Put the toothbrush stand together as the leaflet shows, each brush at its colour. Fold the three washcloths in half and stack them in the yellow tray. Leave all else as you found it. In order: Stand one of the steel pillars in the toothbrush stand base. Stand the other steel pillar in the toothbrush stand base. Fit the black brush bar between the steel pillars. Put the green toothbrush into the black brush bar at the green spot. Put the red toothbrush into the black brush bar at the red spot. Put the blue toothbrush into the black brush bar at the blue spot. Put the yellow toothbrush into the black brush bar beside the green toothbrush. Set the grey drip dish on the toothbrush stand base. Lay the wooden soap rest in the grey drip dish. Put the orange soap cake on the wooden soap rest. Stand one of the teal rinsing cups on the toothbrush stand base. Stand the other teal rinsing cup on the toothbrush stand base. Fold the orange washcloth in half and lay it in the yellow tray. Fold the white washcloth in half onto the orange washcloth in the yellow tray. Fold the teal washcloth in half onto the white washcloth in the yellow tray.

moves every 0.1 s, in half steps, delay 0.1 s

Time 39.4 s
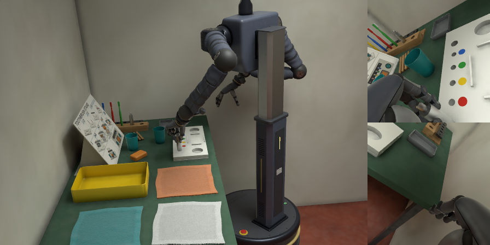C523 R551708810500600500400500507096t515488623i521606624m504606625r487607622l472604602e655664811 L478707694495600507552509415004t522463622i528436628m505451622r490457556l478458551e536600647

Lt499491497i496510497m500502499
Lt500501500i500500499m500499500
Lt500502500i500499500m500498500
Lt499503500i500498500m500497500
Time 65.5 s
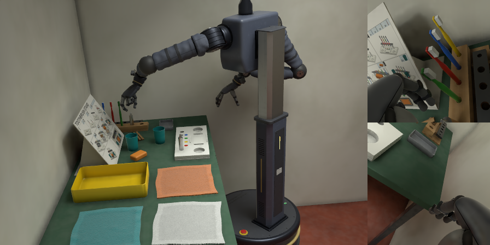C523 R551708810500600500400500507096t515488623i521606624m504606625r487607622l472604602e655664811 L409692782501600500583499556040t515481625i523426625m506426625r490459566l479461559e448618722

hold
L499498502
hold
hold
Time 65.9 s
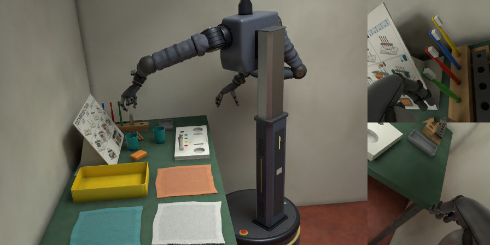C523 R551708810500600500400500507096t515488623i521606624m504606625r487607622l472604602e655664811 L409692782501600500583499556040t515481625i523426625m506426625r490459566l479461559e448618722

hold
L500512500e499498504
L500522500
L498524499500498503500
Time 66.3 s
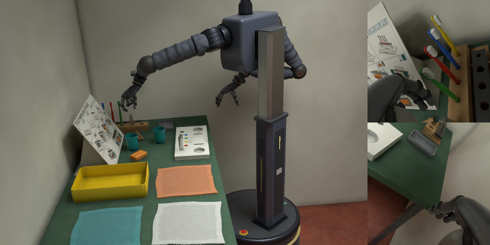C523 R551708810500600500400500507096t515488623i521606624m504606625r487607622l472604602e655664811 L409694782501600500583499556040t515481625i523426625m506426625r490459566l479461559e448618723

L498526499
L498524499
L500524500
L500524500
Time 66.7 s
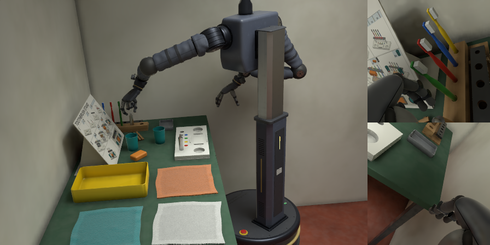C523 R551708810500600500400500507096t515488623i521606624m504606625r487607622l472604602e655664811 L409699782500600500582500557040t515481625i523426625m506426625r490459566l479461559e449620724

L500522500
L501520498
L500520500
L500522500
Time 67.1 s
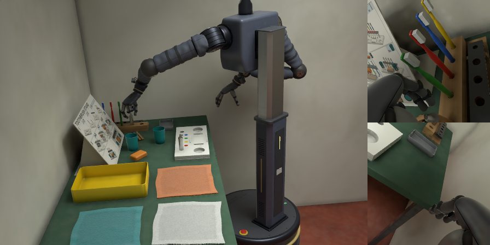C523 R551708810500600500400500507096t515488623i521606624m504606625r487607622l472604602e655664811 L409704782500600500582500557040t515481625i523426625m506426625r490459566l479461559e450623726

L500520500
hold
L500504500
hold
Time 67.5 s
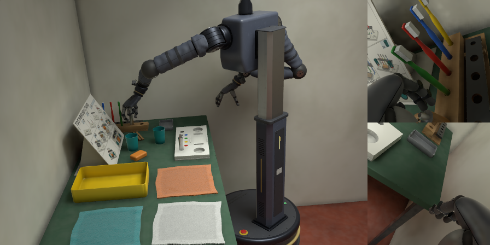C523 R551708810500600500400500507096t515488623i521606624m504606625r487607622l472604602e655664811 L409707782500600500582500557040t515481625i523426625m506426625r490459566l479461559e450624727

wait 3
Lt500494500i500505500m500505500
hold
Li500505500m500505500
Lt500495500i500505500m500505500
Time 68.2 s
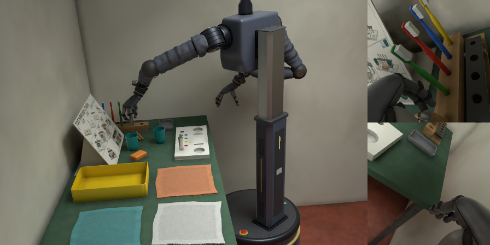C523 R551708810500600500400500507096t515488623i521606624m504606625r487607622l472604602e655664811 L409707782500600500582500557033t515477625i523429625m506429625r490459566l479461559e450624727

Lt500495500i500505500m500505500
Lt500495500i500505500m500505500
Lt500495500i500505500m500505500
Lt500495500i500505500m500505500
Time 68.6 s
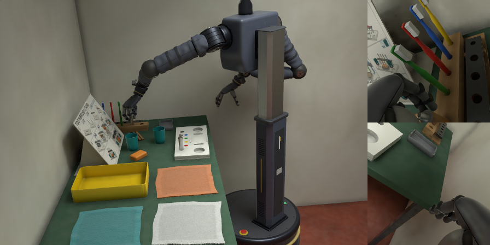C523 R551708810500600500400500507096t515488623i521606624m504606625r487607622l472604602e655664811 L409707782500600500582500557020t515471625i523436626m506436625r490459566l479461559e450624727

Lt500499500i500506500m500505500
Li500504500m501500500
Lt500493498i500502499m500502499r500500499
Lt501487496i499502498m500503498r500500497l500500498
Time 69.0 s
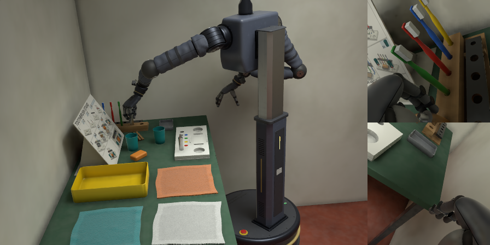C523 R551708810500600500400500507096t515488623i521606624m504606625r487607622l472604602e655664811 L409707782500600500582500557017t515471625i524440626m506439626r490459566l479461559e450624727

Lt501490498i500501499m500503499
Lt501492498i499503499r500500497l500500497
Lr500500497
Lm500504498l500500498
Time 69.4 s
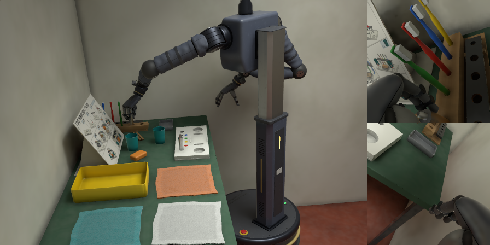C523 R551708810500600500400500507096t515488623i521606624m504606625r487607622l472604602e655664811 L409707782500600500582500557015t515468625i524439626m507438626r490459563l479461557e450624727

Lr499500497l500499498
L500494500l500499498
L500488500r500499498l500499498
L500482500r500499498l500499498
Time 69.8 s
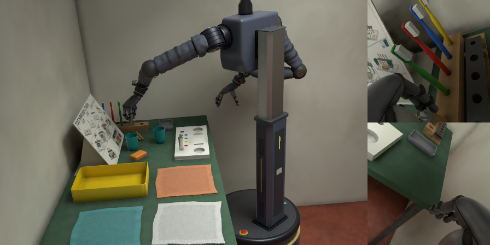C523 R551708810500600500400500507096t515488623i521606624m504606625r487607622l472604602e655664811 L409707782500600500582500557015t515469625i523439625m507438625r490460560l478460554e450624726

L500480500t501492498
L500478500r500499499
L500476500t501491497i500505498m499505498r500499499
L500474500t500490497r500499498l500500499e493482495
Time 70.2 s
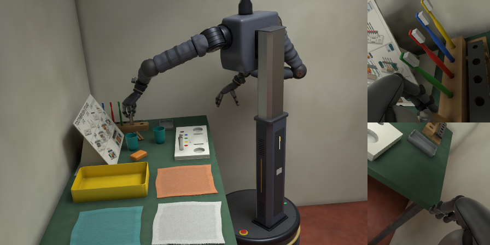C523 R551708810500600500400500507096t515488623i521606624m504606625r487607622l472604602e655664811 L409702782500600500582500557015t516469625i523439625m507438625r490458558l478459552e450622725

L500472500
L500472500i499504499
L502474501
L500480500
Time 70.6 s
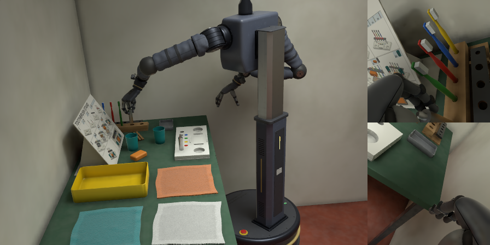C523 R551708810500600500400500507096t515488623i521606624m504606625r487607622l472604602e655664811 L409697782500600500582500557014t515468624i524440625m506438625r490458556l478459552e449619724

L500490500
hold
hold
L516488494500508500500
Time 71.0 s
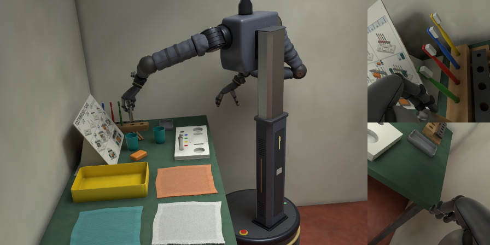C523 R551708810500600500400500507096t515488623i521606624m504606625r487607622l472604602e655664811 L409695782500600500582500557014t515468624i524439625m506438625r490458556l478459551e448618723

L531474488500516500500
L536468484500518500500
L538472485498518499500
L543484484498522499500
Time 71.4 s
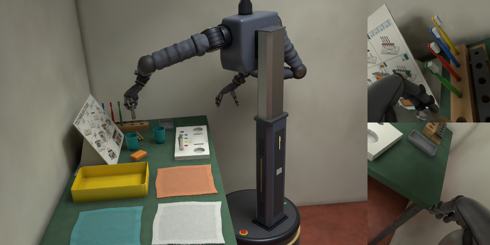C523 R551708810500600500400500507096t515488623i521606624m504606625r487607622l472604602e655664811 L415690780500600500588500548014t515468624i524439625m506438625r490458556l478459551e448615715

L549494479500528500500
L553500477501530498500
L555500475501532498500
L555500475500532500500
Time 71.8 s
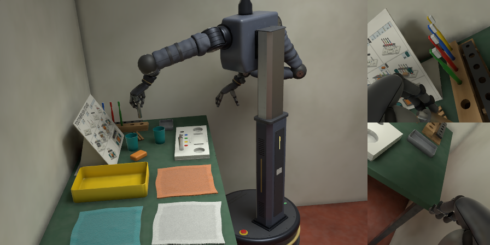C523 R551708810500600500400500507096t515488623i521606624m504606625r487607622l472604602e655664811 L425688776500600500596500528014t515468624i524439625m506438625r490458556l478459551e450612705

L553500477500532500500
L553500477500532500500
L553500477498532499500
L553498477498530499500
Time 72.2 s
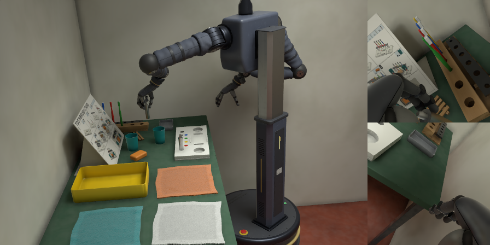C523 R551708810500600500400500507096t515488623i521606624m504606625r487607622l472604602e655664811 L437688770500600500600500504014t515468624i524439625m506438625r490458556l478459551e453609696

L555500475500530500500
L555500475501532498500
L553500477501532498500
L553498477500532500500
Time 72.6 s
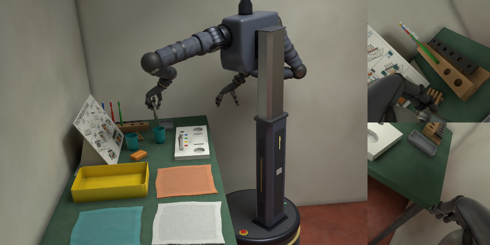C523 R551708810500600500400500507096t515488623i521606624m504606625r487607622l472604602e655664811 L449688765500600500598500480014t515468624i524439625m506438625r490458556l478459551e457606687

L555500475500532500500
L553500477500532500500
L553502477500530500500
L553508477500530500500
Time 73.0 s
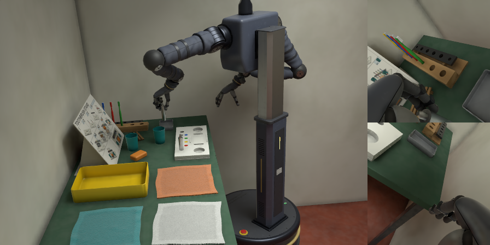C523 R551708810500600500400500507096t515488623i521606624m504606625r487607622l472604602e655664811 L461688760499600500591500458014t515468624i524439625m506438625r490458556l478459551e461602681

L555514475502530501500
L555516478502530501500
L555518478502530501500
L556518476503532500500t501491498m500506498r500499499
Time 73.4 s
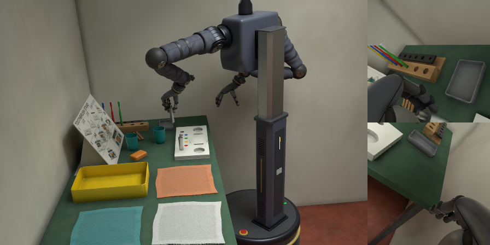C523 R551708810500600500400500507096t515488623i521606624m504606625r487607622l472604602e655664811 L473691755498600501579502438014t515468624i524439625m506438625r490458556l478459551e463600677

L552518478503530500500
L533520484502518501500
L513522495
L503520500
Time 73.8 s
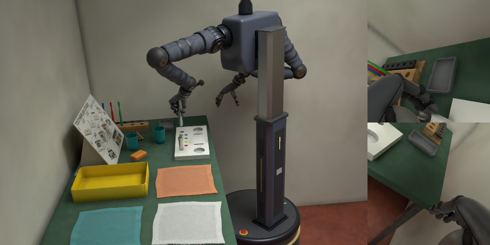C523 R551708810500600500400500507096t515488623i521606624m504606625r487607622l472604602e655664811 L482695751498600503567503426014t515469625i524440625m506438625r490457556l478459551e464600676

L501520498
L503520500
L503520500
L501512498
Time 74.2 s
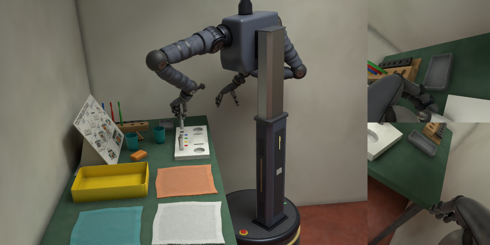C523 R551708810500600500400500507096t515488623i521606624m504606625r487607622l472604602e655664811 L482700751498600503567503426014t516469625i524440625m506438625r490457556l478459551e463603678

hold
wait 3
L501500498
hold
hold
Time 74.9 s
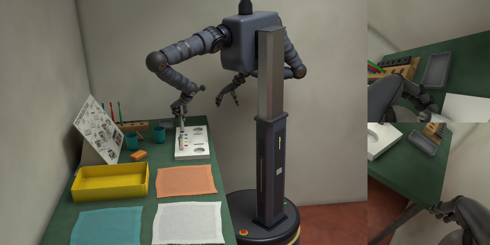C523 R551708810500600500400500507096t515488623i521606624m504606625r487607622l472604602e655664811 L483701751498600503567503426014t516469625i524440625m506439625r490457556l478459551e463604679

hold
L500500500
L500502500
L501504498
L500504497
L498506499
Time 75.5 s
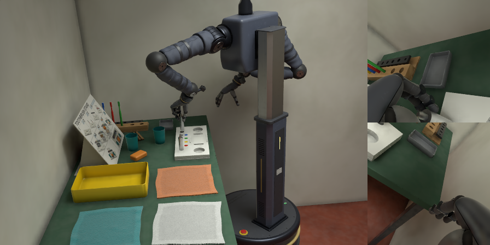C523 R551708810500600500400500507096t515488623i521606624m504606625r487607622l472604602e655664811 L483702750498600503567503426014t516469625i524440625m506438625r490457556l478459551e463605679

L500506500
L502506501
L502506501
L500506500
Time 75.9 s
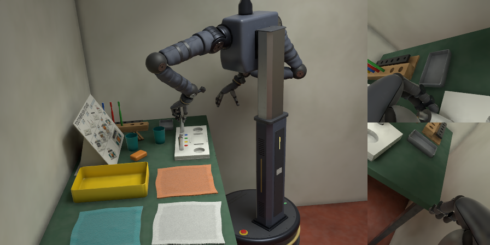C523 R551708810500600500400500507096t515488623i521606624m504606625r487607622l472604602e655664811 L482703750498600503567503426014t516469625i524440625m506439625r490457556l478459551e462605680

L500506500
L500506500e493502510
L500506500e493502510
Le498502503
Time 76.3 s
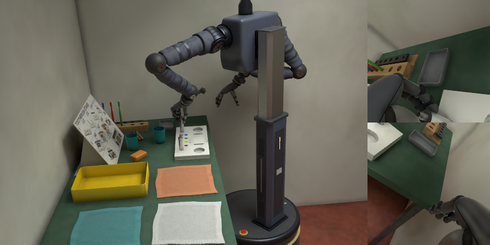C523 R551708810500600500400500507096t515488623i521606624m504606625r487607622l472604602e655664811 L482705750498600503567503426014t516469625i524440625m506439625r490457556l478459551e462606681

hold
hold
hold
L501504498
L500508500
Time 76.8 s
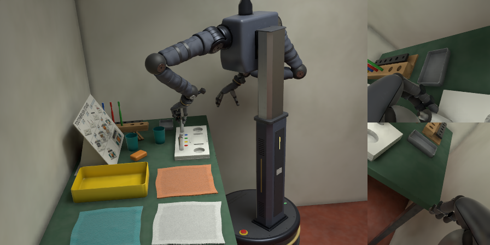C523 R551708810500600500400500507096t515488623i521606624m504606625r487607622l472604602e655665811 L482705750498600503567503426014t516469625i524440625m506439625r490457556l478459551e461607681

L500510500t499491498
L500508500
L500508500
L500508500
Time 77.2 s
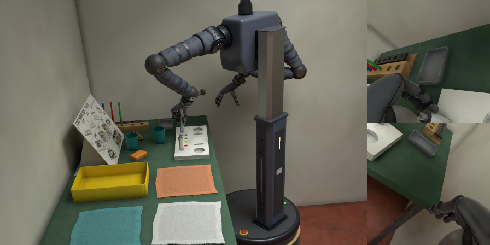C523 R551708810500600500400500507096t515488623i521606624m504606625r487607622l472604602e655665811 L482707750498600503567503426015t515469625i524440625m506439625r490457556l478459551e461608682

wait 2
Lt501493498i499503499m500504498
L501504498t500498500i500501500m500501500
Lt500501500i500499500m500499500
L501504498t500502500i500498500m500498500
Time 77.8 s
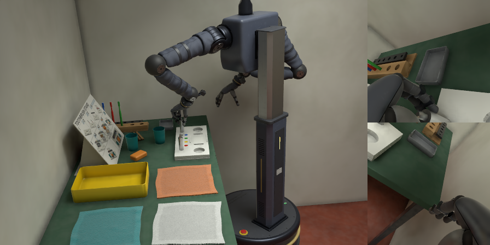C523 R551708810500600500400500507096t515488623i521606624m504606625r487607622l472604602e655665811 L482708751498600503567503426016t515469625i524440625m506438625r490457556l478459551e461609682

Lt500503500i500496500m500497500
Lt500504500i500495500m500496500
Lt500511499i500488500m500489500r500502504l500500502
Lt500512499i500487500m500487500l501502506
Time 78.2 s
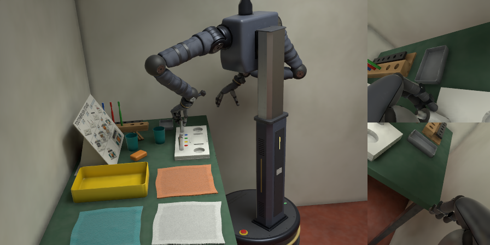C523 R551708810500600500400500507096t515488623i521606624m504606625r487607622l472604602e655665811 L482708750498600503567503426024t515473625i524435625m506434625r490457556l478459551e461609683

Lm500491500r500502507l501502505
Lr500500504l500500502
Lr500500502l500500502
Lr500500502l501501502
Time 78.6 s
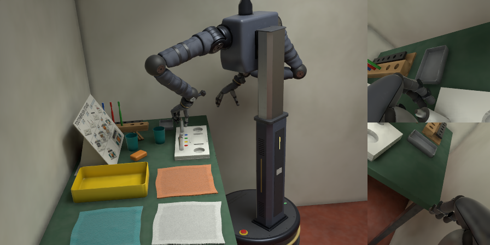C523 R551708810500600500400500507096t515488623i521606624m504606625r487607622l472604602e655665811 L483708750498600503567503426046t514484624i524423625m506423625r490459562l478460556e461609683

Ll501501503
Lr500500502
Lr500500502
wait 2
L499482502
L499466502498502499500
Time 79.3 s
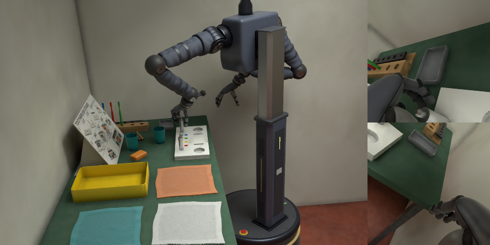C523 R551708810500600500400500507096t515488623i521606624m504606625r487607622l472604602e655665811 L482708750498600503567503426047t514484624i524423625m506423625r490459566l479461560e461609683

L499458502497504498500
L499458502
L498458503498502499500
L494462505497504500500
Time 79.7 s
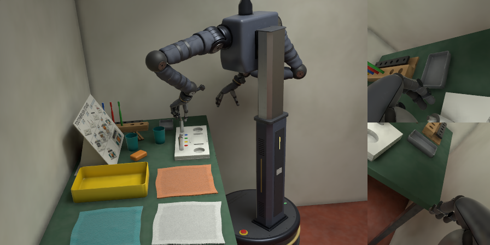C523 R551708810500600500400500507096t515488623i521606624m504606625r487607622l472604602e655665811 L482699751499600501565501424047t514484624i524423625m506423625r490459566l479461560e463601677

L472476522497510500500
L449490537496518502500
L439498545498522503500
L438498546499522504500
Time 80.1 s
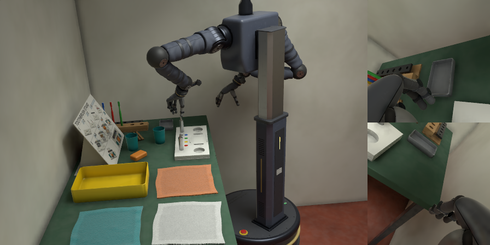C523 R551708810500600500400500507096t515488623i521606624m504606625r487607622l472604602e655665811 L475694756498600498558500418047t514484624i524423625m506423625r490459566l479461560e464599677

L438498546499520504500
L439496545498520503500
L439496545497520505500
L440498546498522506500
